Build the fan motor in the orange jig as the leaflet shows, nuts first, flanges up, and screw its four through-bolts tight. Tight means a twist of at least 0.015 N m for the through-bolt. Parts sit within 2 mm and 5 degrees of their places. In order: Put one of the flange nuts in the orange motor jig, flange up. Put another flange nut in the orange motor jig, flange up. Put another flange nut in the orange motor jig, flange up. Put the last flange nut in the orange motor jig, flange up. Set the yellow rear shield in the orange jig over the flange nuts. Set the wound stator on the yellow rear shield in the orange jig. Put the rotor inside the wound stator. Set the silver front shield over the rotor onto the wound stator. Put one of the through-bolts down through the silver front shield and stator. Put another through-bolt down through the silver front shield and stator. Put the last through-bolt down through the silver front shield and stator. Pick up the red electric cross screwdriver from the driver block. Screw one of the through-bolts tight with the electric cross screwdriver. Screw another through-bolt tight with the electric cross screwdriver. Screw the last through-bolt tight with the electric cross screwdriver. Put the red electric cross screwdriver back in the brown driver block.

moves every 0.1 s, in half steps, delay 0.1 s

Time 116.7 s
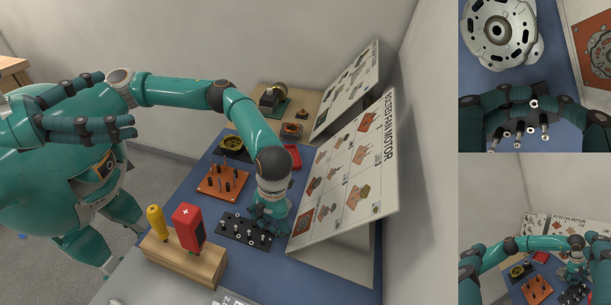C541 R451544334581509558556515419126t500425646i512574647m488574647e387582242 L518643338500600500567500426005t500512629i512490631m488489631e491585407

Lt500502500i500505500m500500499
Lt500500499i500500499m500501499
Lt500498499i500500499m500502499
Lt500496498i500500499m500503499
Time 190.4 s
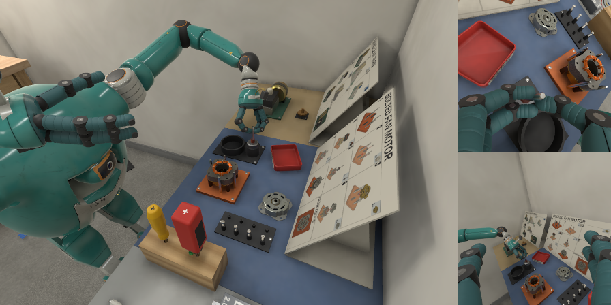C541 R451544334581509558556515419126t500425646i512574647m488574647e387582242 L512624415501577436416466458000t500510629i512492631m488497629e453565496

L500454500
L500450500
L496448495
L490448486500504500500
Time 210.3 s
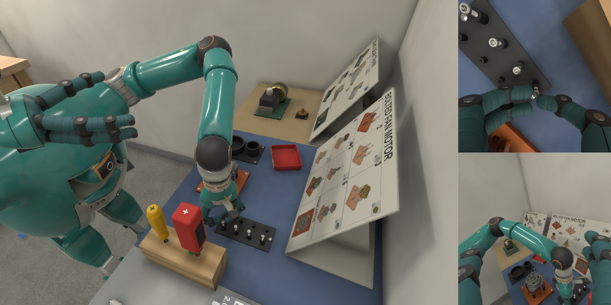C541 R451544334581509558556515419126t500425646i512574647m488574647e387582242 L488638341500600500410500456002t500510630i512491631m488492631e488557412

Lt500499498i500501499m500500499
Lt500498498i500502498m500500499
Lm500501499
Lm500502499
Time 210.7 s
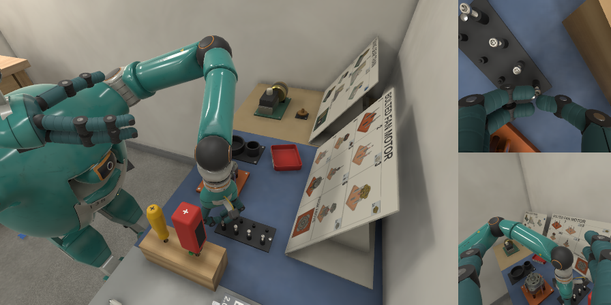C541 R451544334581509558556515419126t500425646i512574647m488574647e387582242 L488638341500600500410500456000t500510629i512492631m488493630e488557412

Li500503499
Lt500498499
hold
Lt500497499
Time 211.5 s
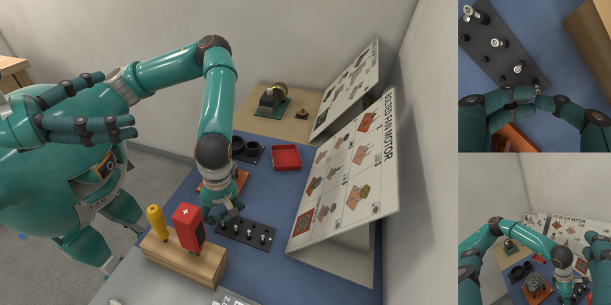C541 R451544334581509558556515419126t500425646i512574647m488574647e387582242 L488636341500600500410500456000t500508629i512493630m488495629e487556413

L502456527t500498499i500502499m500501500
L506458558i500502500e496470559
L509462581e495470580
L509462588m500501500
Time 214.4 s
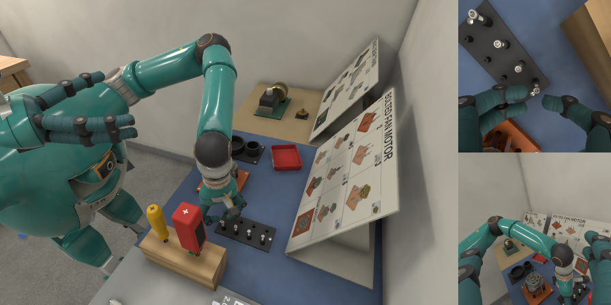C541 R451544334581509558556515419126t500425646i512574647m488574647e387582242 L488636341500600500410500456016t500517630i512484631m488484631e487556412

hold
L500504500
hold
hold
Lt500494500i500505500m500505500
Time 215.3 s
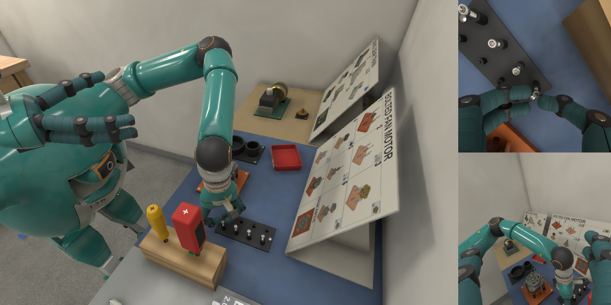C541 R451544334581509558556515419126t500425646i512574647m488574647e387582242 L488639341500600500410500456005t500511630i512489631m488489631e488557412

Lt500497500i500505500m500505500
Lt500501499i500501499m500501499
Lt500499498i500502498m500501498
Lt500498498
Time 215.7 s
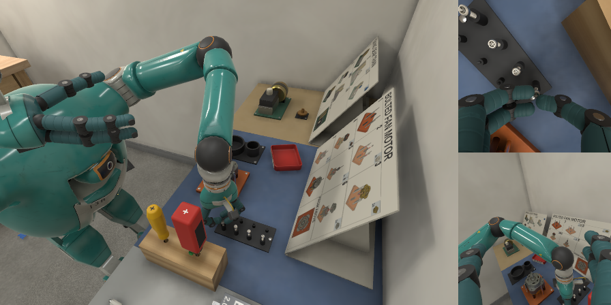C541 R451544334581509558556515419126t500425646i512574647m488574647e387582242 L488639341500600500410500456002t500511629i512491631m488493630e488557412

Lm500501499
Li500502499m500501500
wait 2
L500500500i500503499
hold
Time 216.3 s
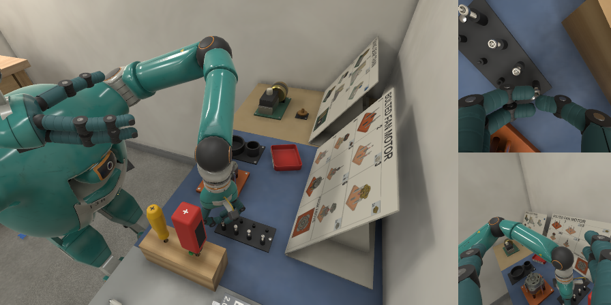C541 R451544334581509558556515419126t500425646i512574647m488574647e387582242 L488639341500600500410500456000t500509629i512492630m488494629e488557412

Lt500498499
Lm500501500
hold
L501500503
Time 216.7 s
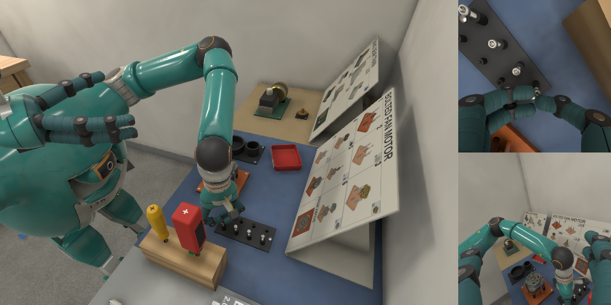C541 R451544334581509558556515419126t500425646i512574647m488574647e387582242 L488639341500600500410500456000t500509629i512492630m488495629e488557412

L500498504t500498499
L499496502
L500490500i500503499
L500484500
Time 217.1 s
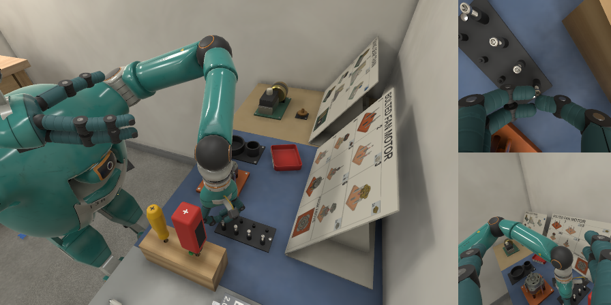C541 R451544334581509558556515419126t500425646i512574647m488574647e387582242 L488638341500600500410500456000t500509629i512492630m488495629e488557413

L500486500
L500492500t500497499
hold
hold
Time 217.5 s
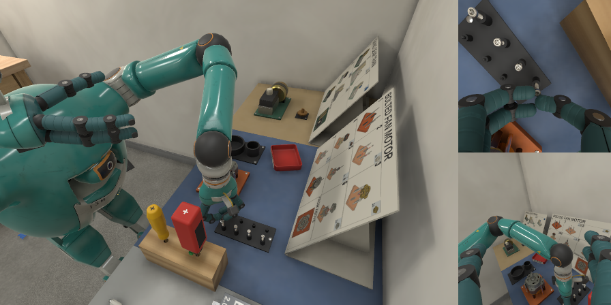C541 R451544334581509558556515419126t500425646i512574647m488574647e387582242 L488636341500600500410500456000t500509629i512492630m488495629e487556413

hold
L500508500
L500514500
L500514500
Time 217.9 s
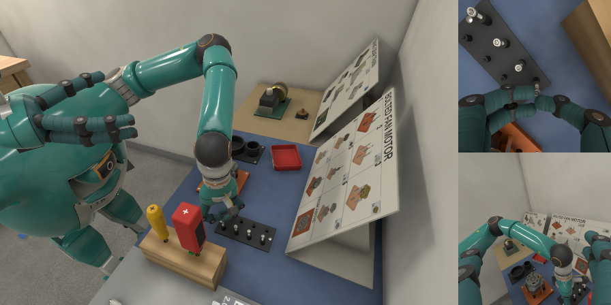C541 R451544334581509558556515419126t500425646i512574647m488574647e387582242 L488637341500600500410500456000t500508629i512492631m488495629e487557413

L500512500
hold
Lm500501500
Lt500500501m500500501
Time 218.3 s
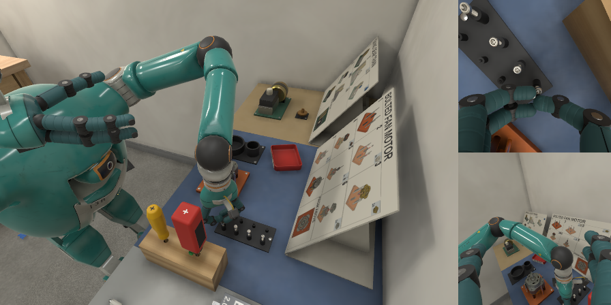C541 R451544334581509558556515419126t500425646i512574647m488574647e387582242 L488638341500600500410500456000t500507628i512493630m488495629e488558413

hold
hold
Lt500503500i500499500m500497500
Lt500507501i500494501m500493501
Lt500509501i500491501m500490501
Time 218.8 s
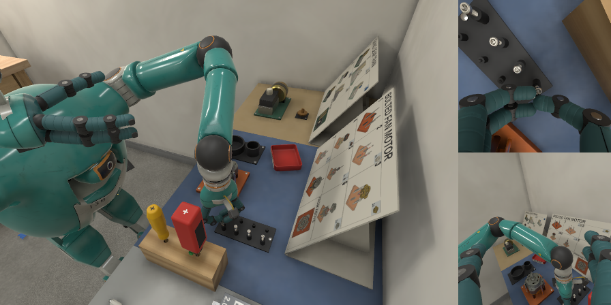C541 R451544334581509558556515419126t500425646i512574647m488574647e387582242 L488638341500600500410500456000t500508628i512493630m488494630e488557413

Lt500507501
Lt500504500i500495500m500495500
Lt500502500
hold
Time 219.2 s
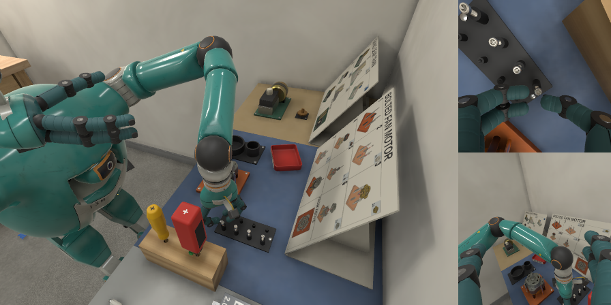C541 R451544334581509558556515419126t500425646i512574647m488574647e387582242 L488639341500600500410500456015t500517629i512484631m488485631e488558413

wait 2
L499500494
L499500490
L498500492
hold
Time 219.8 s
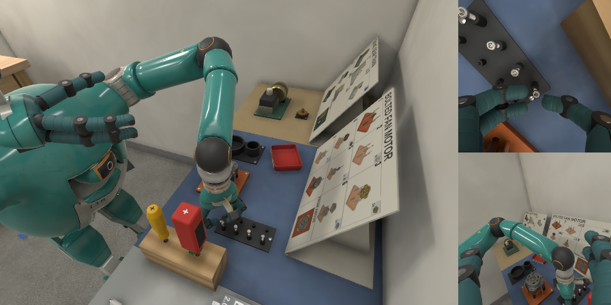C541 R451544334581509558556515419126t500425646i512574647m488574647e387582242 L488639340500600500410500456016t500517629i512484631m488485631e488558412

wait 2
L502500501t500494500i500505500m500505500
hold
L502500501i500505500m500505500
Lt500496500i500505500m500505500
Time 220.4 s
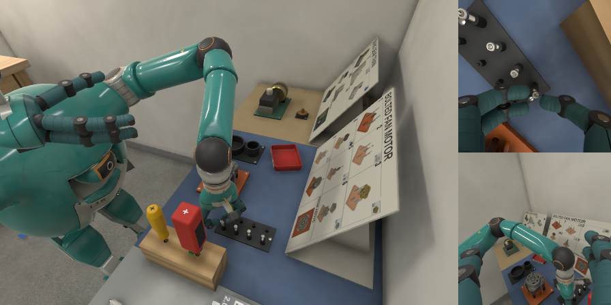C541 R451544334581509558556515419126t500425646i512574647m488574647e387582242 L488639340500600500410500456009t500513630i512487631m488488631e488558411

Lt500497500i500505500m500505500
Lt500497500i500505500m500505500
Lt500501499i500501499m500501499
Lt500499498i500502498m500501499
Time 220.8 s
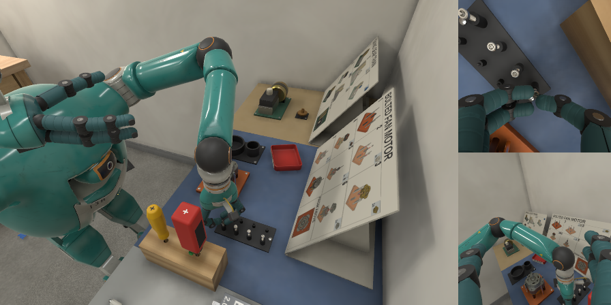C541 R451544334581509558556515419126t500425646i512574647m488574647e387582242 L488638340500600500410500456000t500510630i512492632m488494631e488558411

hold
L500496500t500496498i500503499m500502499
L500492500
L501486498t500497499i500503499
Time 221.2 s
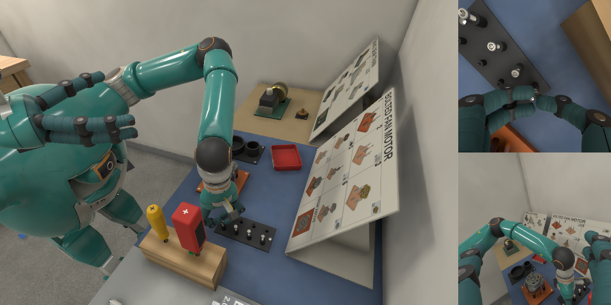C541 R451544334581509558556515419126t500425646i512574647m488574647e387582242 L488638340500600500410500456000t500510629i512492631m488494630e487557412

L501482498
Li500504498
L500496500
hold
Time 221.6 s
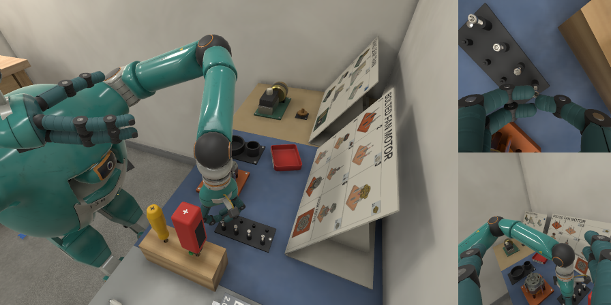C541 R451544334581509558556515419126t500425646i512574647m488574647e387582242 L489635340500600500410500456000t500509629i512491631m488495629e487556412

hold
L500486500
L499472502e493480500
L500460504
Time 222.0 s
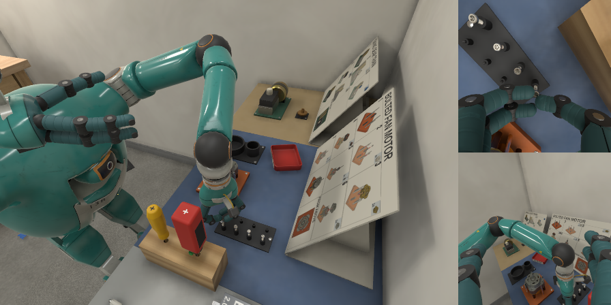C541 R451544334581509558556515419126t500425646i512574647m488574647e387582242 L489634340500600500410500456000t500509629i512492631m488495629e487556412

L500458514
L504462543
L507468572
L508470590
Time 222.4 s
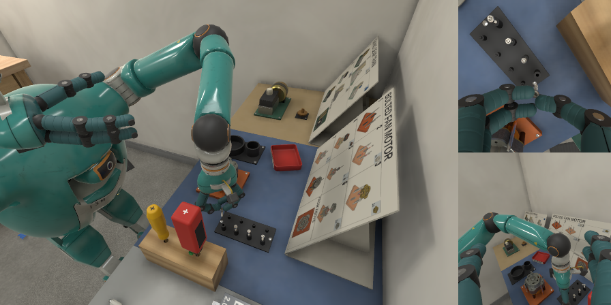C541 R451544334581509558556515419126t500425646i512574647m488574647e387582242 L489626344500600500410500456000t500509629i512492631m488495629e486551417

L508470592e492482592
L508470590502498501500e487484589
L506476581e485492580
L504494559
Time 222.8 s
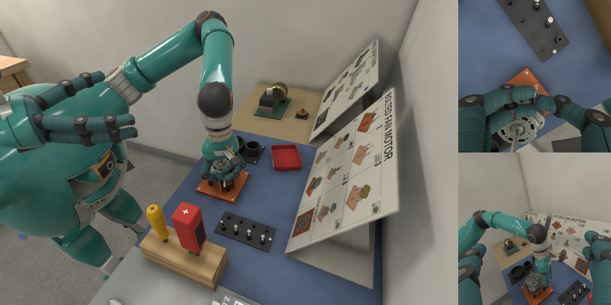C541 R451544334581509558556515419126t500425646i512574647m488574647e387582242 L491619366500600499410500456000t500509629i512492631m488495629e484547441

L503512533
L503514511
hold
L500500500
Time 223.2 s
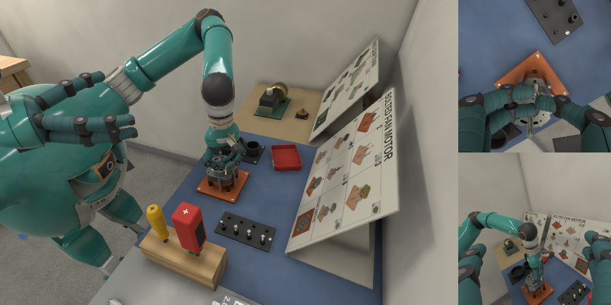C541 R451544334581509558556515419126t500425646i512574647m488574647e387582242 L491620372500600500410500456000t500509629i512492631m488495629e483548445

hold
L500500500
L503508499
L503516499
L503518499
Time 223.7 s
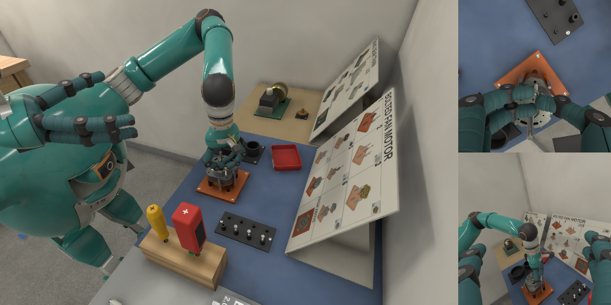C541 R451544334581509558556515419126t500425646i512574647m488574647e387582242 L491621372500600500410500456000t500509629i512492631m488495629e484549445

L502514501
L499510502
L496508502
L496506502
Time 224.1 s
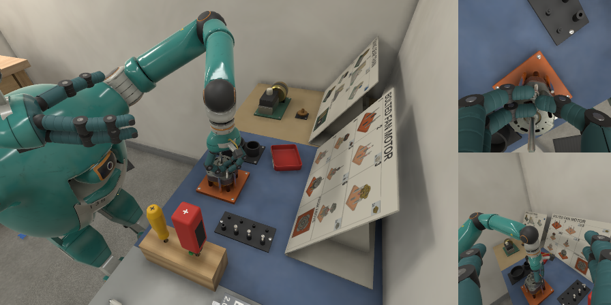C541 R451544334581509558556515419126t500425646i512574647m488574647e387582242 L491624372500600500410500456000t500509629i512492631m488495629e484550445

hold
L499504502500500500500
hold
L500502500
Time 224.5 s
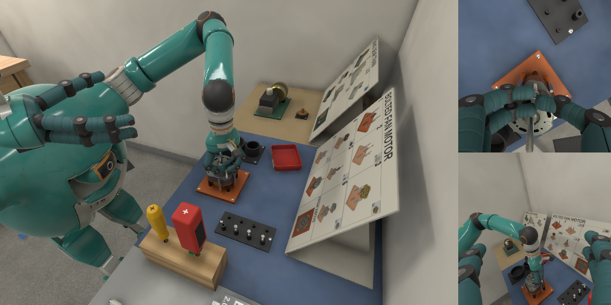C541 R451544334581509558556515419126t500425646i512574647m488574647e387582242 L491624372500600500410500456000t500509629i512492630m488495629e484550445

L502492501
L500484500
L500484500
hold
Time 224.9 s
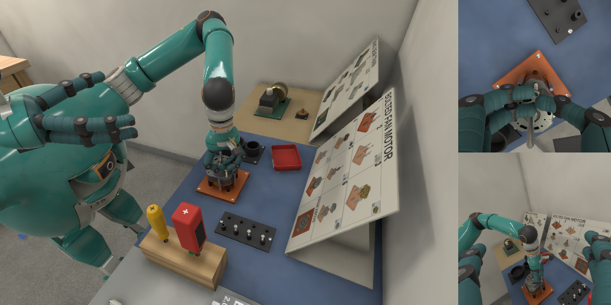C541 R451544334581509558556515419126t500425646i512574647m488574647e387582242 L491622372500600500410500456000t500509629i512492631m488495629e484549446

hold
hold
L502506501
L503512499
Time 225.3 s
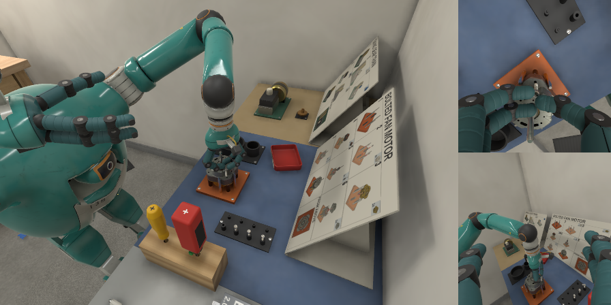C541 R451544334581509558556515419126t500425646i512574647m488574647e387582242 L491622373500600500410500456000t500509629i512492631m488495629e484549446

L503512499
L500510500
L497508501
L497508501
